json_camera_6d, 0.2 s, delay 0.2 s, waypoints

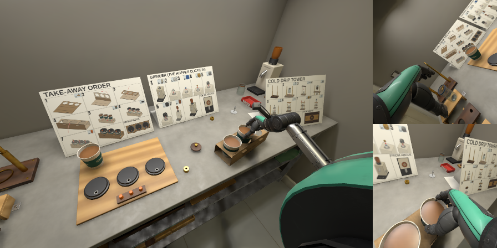R 287 37 708, -41 59 70, 42 -56 71, 69, tips 15 9 125, 20 94 126, 3 92 125, -12 91 122, -27 93 108. L -545 189 261, -26 41 87, 4 91 -42, 96, tips 15 10 124, 21 -104 125, 4 -104 125, -12 -105 122, -28 -102 104. Base. Head -26 36. Camera 576, 3 -77 -64
{"right": {"position": [0.287, 0.037, 0.708], "rotation": [-0.808, -0.589, 0.020, 0.423, -0.558, 0.714], "gripper": 0.069, "thumb": [0.015, 0.009, 0.125], "index": [0.020, 0.094, 0.126], "middle": [0.003, 0.092, 0.125], "ring": [-0.012, 0.091, 0.122], "little": [-0.027, 0.093, 0.108]}, "left": {"position": [-0.545, 0.189, 0.261], "rotation": [0.963, 0.073, 0.258, 0.043, 0.908, -0.417], "gripper": 0.096, "thumb": [0.015, 0.010, 0.124], "index": [0.021, -0.104, 0.125], "middle": [0.004, -0.104, 0.125], "ring": [-0.012, -0.105, 0.122], "little": [-0.028, -0.102, 0.104]}, "base": [0.000, 0.000, 0.000], "head": [-0.462, 0.622]}

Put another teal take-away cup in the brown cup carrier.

{"right": {"position": [0.287, 0.054, 0.721], "rotation": [-0.812, -0.583, 0.012, 0.417, -0.567, 0.710], "gripper": 0.054, "thumb": [0.017, 0.040, 0.120], "index": [0.020, 0.077, 0.127], "middle": [0.004, 0.081, 0.124], "ring": [-0.012, 0.091, 0.122], "little": [-0.027, 0.094, 0.108]}, "left": {"position": [-0.545, 0.189, 0.261], "rotation": [0.963, 0.072, 0.258, 0.044, 0.908, -0.416], "gripper": 0.096, "thumb": [0.016, 0.009, 0.124], "index": [0.021, -0.104, 0.125], "middle": [0.004, -0.104, 0.125], "ring": [-0.012, -0.105, 0.122], "little": [-0.028, -0.103, 0.103]}, "base": [0.000, 0.000, 0.000], "head": [-0.449, 0.624]}
